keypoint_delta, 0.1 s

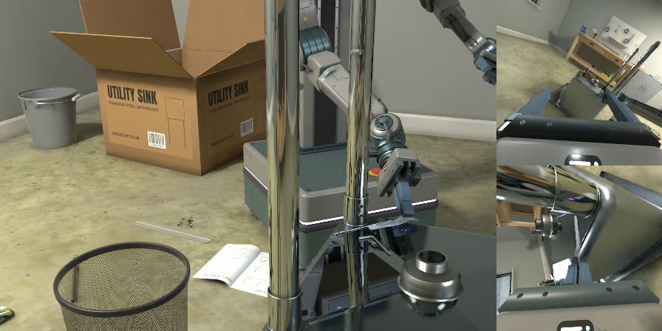R 299 477 1011, 1 53 -85, -23 83 51, 3. L 657 304 1440, -17 10 -98, -89 -44 11, 110. Camera 852, -1 34 94, 100 3 0

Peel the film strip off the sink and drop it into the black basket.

R497481503514495499510503503 L500500500500500500500500500
